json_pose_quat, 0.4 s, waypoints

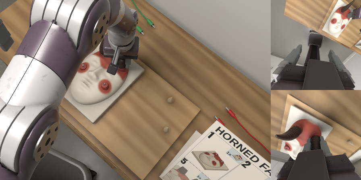R 530 -187 100, 0 0 -100, 37 -93 0, 30. L 348 39 365, 0 0 -100, 0 -100 0, 94. Base. Camera 194 -343 857, 34 10 -94, 42 -91 6
{"right": {"position": [0.530, -0.187, 0.100], "rotation": [0.002, 0.982, 0.189, -0.003], "gripper": 0.030}, "left": {"position": [0.348, 0.039, 0.365], "rotation": [0.001, -1.000, 0.000, 0.001], "gripper": 0.094}, "base": [0.000, 0.000, 0.000]}

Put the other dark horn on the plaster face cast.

{"right": {"position": [0.531, -0.186, 0.098], "rotation": [0.001, 0.971, -0.239, -0.003], "gripper": 0.000}, "left": {"position": [0.348, 0.039, 0.364]}}
